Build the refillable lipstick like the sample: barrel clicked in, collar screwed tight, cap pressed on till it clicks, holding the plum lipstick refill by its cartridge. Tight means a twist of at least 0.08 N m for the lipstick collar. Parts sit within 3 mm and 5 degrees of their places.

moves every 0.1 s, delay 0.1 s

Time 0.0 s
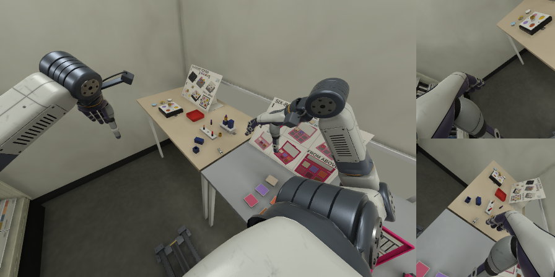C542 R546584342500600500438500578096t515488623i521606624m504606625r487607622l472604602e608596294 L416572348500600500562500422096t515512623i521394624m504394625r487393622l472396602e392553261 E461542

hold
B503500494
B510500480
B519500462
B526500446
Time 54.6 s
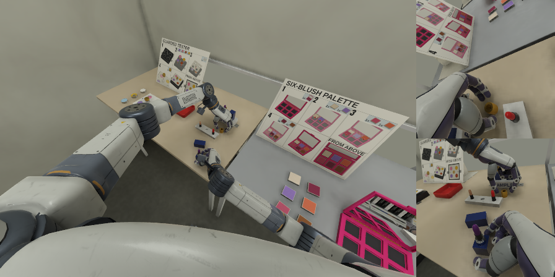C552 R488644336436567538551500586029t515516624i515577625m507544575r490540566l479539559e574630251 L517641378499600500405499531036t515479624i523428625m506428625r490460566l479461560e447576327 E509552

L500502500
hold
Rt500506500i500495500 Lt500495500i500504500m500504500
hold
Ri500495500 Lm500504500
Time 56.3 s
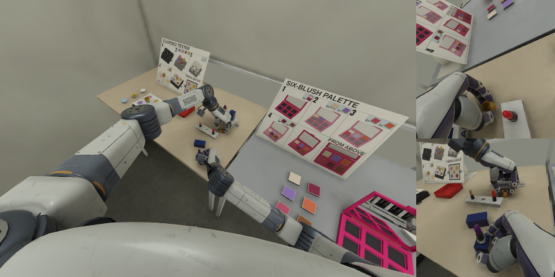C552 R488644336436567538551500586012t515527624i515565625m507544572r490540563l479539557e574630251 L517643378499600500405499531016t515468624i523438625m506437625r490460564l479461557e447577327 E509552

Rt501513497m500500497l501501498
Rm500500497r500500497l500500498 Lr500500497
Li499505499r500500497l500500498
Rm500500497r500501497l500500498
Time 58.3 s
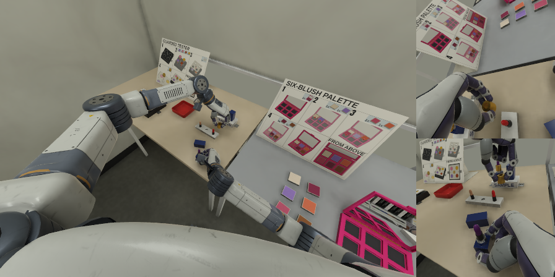C552 R488644336436567538551500586013t515527624i515565625m507545562r490542556l478542551e574630251 L512626372499600501401499516015t516468624i524439625m506439625r490457556l478458551e426569328 E509552

L474467461499486500500e448476485
L472475457499486500500
L471482456499487500500
L470495454499487500500
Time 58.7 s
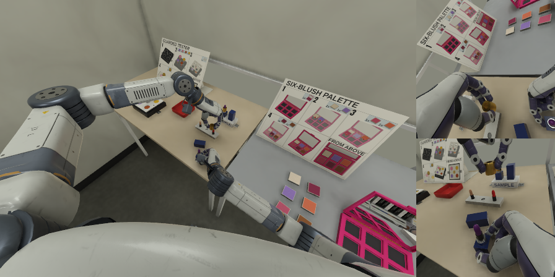C552 R488644336436567538551500586013t515527624i515565625m507545562r490542556l478542551e574630251 L501611355500600501400500494015t516469624i524439625m506439625r490457556l478458551e405559322 E509552

L470507456499487500500
L474521462499487500500
L481529471499488500500
L490528484499492500500
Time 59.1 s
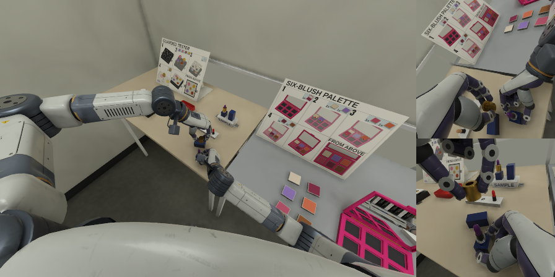C552 R488644336436567538551500586013t515527624i515565625m507545562r490542556l478542551e574630251 L491614340500600500402500478015t516469624i524439625m506439625r490457556l478458551e389558312 E509552

L496521494500496500500
L500512500
hold
hold
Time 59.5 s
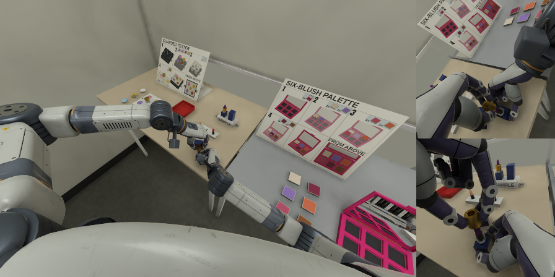C552 R488644336436567538551500586013t515527624i515565625m507545562r490542556l478542551e574630251 L488623336500600500404500471015t516469624i524439625m506439625r490457556l478458551e386562309 E509552

L500500500
hold
L499503500
L499507499501500500500t500485495i498507498e499501499
L499513499e499503499
L499518499501500500500e501504500
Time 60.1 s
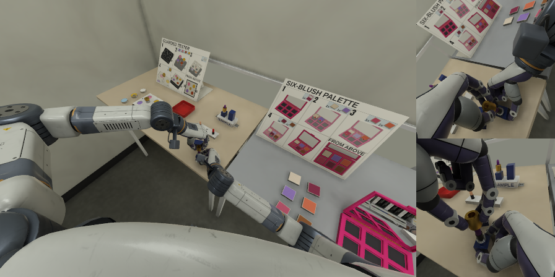C552 R488644336436567538551500586013t515527624i515565625m507545562r490542556l478542551e574630251 L488623336500600500404500471015t516469624i524439625m506439625r490457556l478458551e386562309 E509552

L499520500e500508499
L500516500e501506500
L500511500500504500500
L500507500500512500500
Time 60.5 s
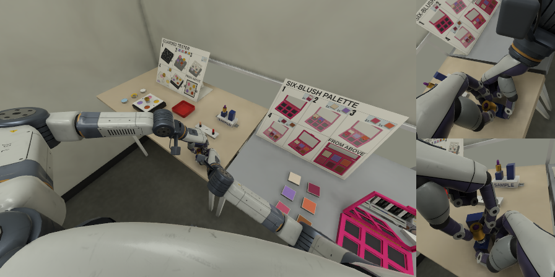C552 R488644336436567538551500586013t515527624i515565625m507545562r490542556l478542551e574630251 L487631336500600501404500471015t516468624i523439625m506438625r490457556l478458551e386565309 E509552

L500504501500518500500
L500502501500520500500
L500501501500520500500
L500501500500520500500
